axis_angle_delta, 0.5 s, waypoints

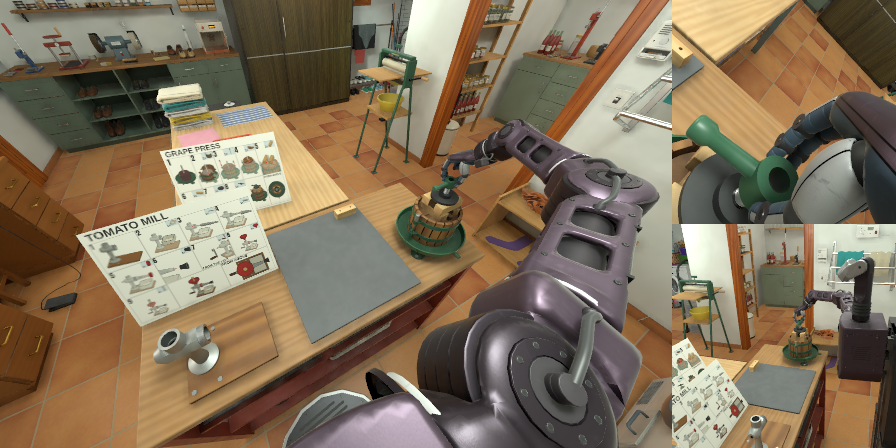R 396 -654 1113, 0 0 -100, 100 -9 0, 28, tips 13 15 104, 20 56 106, 5 56 105, -9 36 47, -18 35 43. Base. Camera 117 -49 1532, 56 -37 -74, -55 -83 0

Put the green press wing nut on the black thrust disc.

position: -0.1 0.0 -1.1; gripper: 1.3; thumb: 0.2 1.5 -0.3; index: -0.1 -1.0 -0.3; middle: 0.0 -0.5 -0.2; ring: 0.0 0.0 0.0; little: 0.1 -0.1 0.1
base: 0.0 0.0 0.0
